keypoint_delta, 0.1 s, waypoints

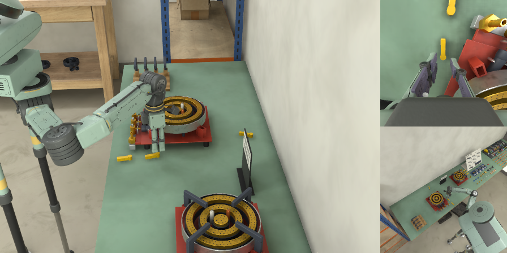R -131 949 1312, 0 100 0, -30 0 95, 30. Base. Camera 1005, -1 56 83, 100 1 0

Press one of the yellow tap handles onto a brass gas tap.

R499525499500500502501499502 B500499500
